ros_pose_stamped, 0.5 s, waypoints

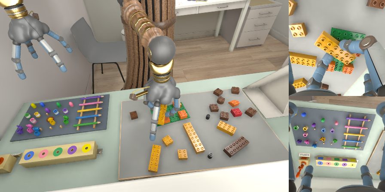R 586 -40 269, 0 0 -100, 0 100 0, 195, tips 0 -110 179, 109 0 179, 0 109 179, -109 0 179. L 453 434 82, 1 0 -100, 26 -97 0, 25, tips 0 21 178, 126 0 172, 1 -24 178, -124 0 173. Base. Camera 807 642 595, -55 -45 -71, -56 82 -9
right_pose: {position: {x: 0.5857, y: -0.0398, z: 0.2691}, orientation: {x: 0.000, y: -1.000, z: 0.000, w: 0.001}}
right_gripper: {position: 0.1954}
right_thumb: {thumb_x: 0.0000, thumb_y: -0.1096, thumb_z: 0.1789}
right_index: {index_x: 0.1094, index_y: 0.0000, index_z: 0.1790}
right_middle: {middle_x: 0.0000, middle_y: 0.1094, middle_z: 0.1790}
right_ring: {ring_x: -0.1094, ring_y: 0.0000, ring_z: 0.1790}
left_pose: {position: {x: 0.4531, y: 0.4342, z: 0.0820}, orientation: {x: 0.991, y: 0.131, z: 0.007, w: 0.001}}
left_gripper: {position: 0.0249}
left_thumb: {thumb_x: 0.0000, thumb_y: 0.0209, thumb_z: 0.1777}
left_index: {index_x: 0.1265, index_y: 0.0000, index_z: 0.1722}
left_middle: {middle_x: 0.0013, middle_y: -0.0237, middle_z: 0.1783}
left_ring: {ring_x: -0.1243, ring_y: 0.0000, ring_z: 0.1727}
base: {forward: 0.0000, left: 0.0000, turn_left: 0.000}

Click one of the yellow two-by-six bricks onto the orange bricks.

right_pose: {position: {x: 0.5856, y: -0.0401, z: 0.2691}, orientation: {x: 0.000, y: -1.000, z: 0.000, w: 0.001}}
left_pose: {position: {x: 0.3844, y: 0.4660, z: 0.0834}, orientation: {x: 0.953, y: 0.304, z: 0.001, w: -0.001}}
left_gripper: {position: 0.0104}
left_thumb: {thumb_x: 0.0000, thumb_y: -0.0030, thumb_z: 0.1621}
left_index: {index_x: 0.1161, index_y: 0.0000, index_z: 0.1766}
left_middle: {middle_x: -0.0012, middle_y: 0.0133, middle_z: 0.1533}
left_ring: {ring_x: -0.1163, ring_y: 0.0000, ring_z: 0.1767}
base: {forward: 0.0002, left: -0.0002, turn_left: 0.000}
